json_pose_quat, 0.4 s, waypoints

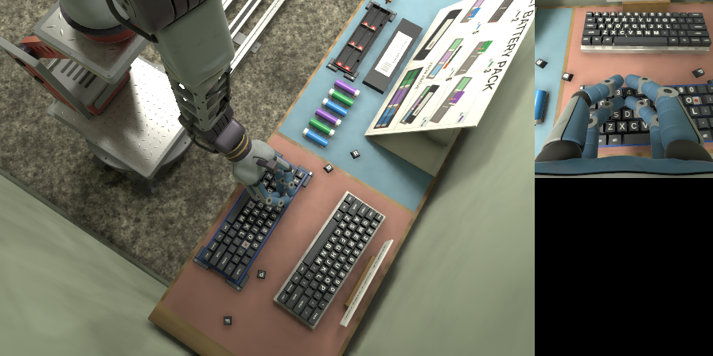R 703 -112 59, 70 -2 -71, -2 -100 2, 1, tips 18 -7 147, 18 9 146, -18 8 147, -18 -7 146. Camera 771 -305 926, -13 23 -97, 84 54 2
{"arm": {"position": [0.703, -0.112, 0.059], "rotation": [0.011, 0.925, -0.004, 0.381], "gripper": 0.001, "thumb": [0.018, -0.007, 0.147], "index": [0.018, 0.009, 0.146], "middle": [-0.018, 0.008, 0.147], "ring": [-0.018, -0.007, 0.146]}}

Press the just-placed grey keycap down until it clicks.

{"arm": {"position": [0.704, -0.112, 0.053], "rotation": [0.009, 0.925, 0.001, 0.381], "gripper": 0.000, "thumb": [0.018, -0.002, 0.145], "index": [0.018, 0.002, 0.144], "middle": [-0.018, 0.000, 0.144], "ring": [-0.018, 0.000, 0.144]}}
